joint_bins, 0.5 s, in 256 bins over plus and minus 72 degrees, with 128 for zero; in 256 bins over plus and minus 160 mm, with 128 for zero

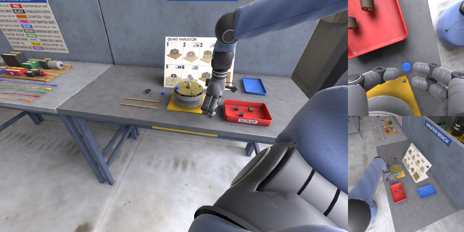R joints 13 123 -22 132 -64 19 23, 424 -598 35, 1 0 -100, -24 97 0, 25, tips 0 -25 159, 15 23 160, -15 23 160. Torso joints 536. Base. Head -43 39. Camera 115 -66 483, 57 -53 -63, -68 -73 0

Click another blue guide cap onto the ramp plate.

128 127 127 128 128 126 128 42 128 128 128 128 128 128 128 128 128 128 128 128 128 128 128
